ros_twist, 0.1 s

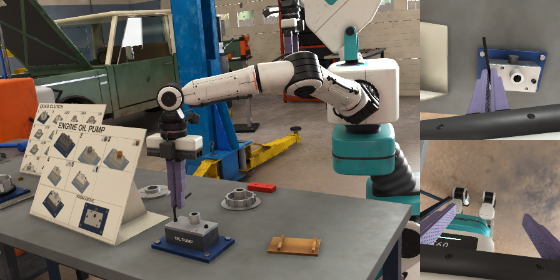R 279 -122 341, 0 0 -100, 0 -100 0, 128. L 463 597 96, 5 3 -100, -100 8 -4, 4. Base. Camera 21 1529 493, 34 -91 -24, -94 -32 -10

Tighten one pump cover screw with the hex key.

right_twist: {linear: {x: 0.000, y: 0.000, z: 0.000}, angular: {x: 0.00, y: 0.00, z: 0.00}}
right_gripper: {position: 0.128}
left_twist: {linear: {x: -0.023, y: 0.001, z: 0.000}, angular: {x: 0.06, y: 0.04, z: -1.05}}
left_gripper: {position: 0.000}
cmd_vel: {linear: {x: 0.000, y: 0.000}, angular: {z: 0.00}}
